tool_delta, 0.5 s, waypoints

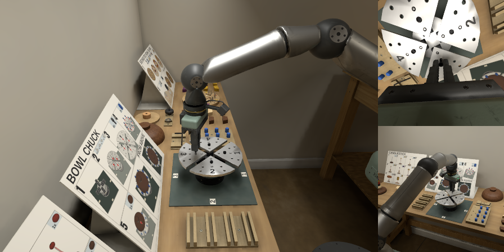R 11 432 625, 0 100 0, -36 0 -93, 9. Base. Camera 556, -1 50 87, 100 2 0

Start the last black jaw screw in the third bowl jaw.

R500500507500500487491 B500500500
